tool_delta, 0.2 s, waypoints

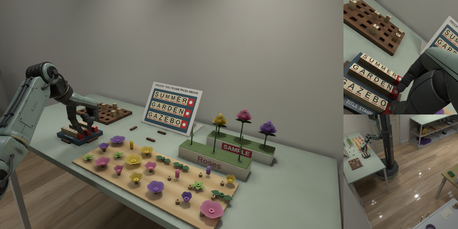R -328 386 794, 1 100 2, 57 -2 82, 8, tips 19 37 148, 21 77 150, 8 52 90, -14 48 80. Camera 445, 1 38 93, 100 -3 0

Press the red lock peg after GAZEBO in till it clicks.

R500500498500499500507t501493502i500501501m500500500r500500499
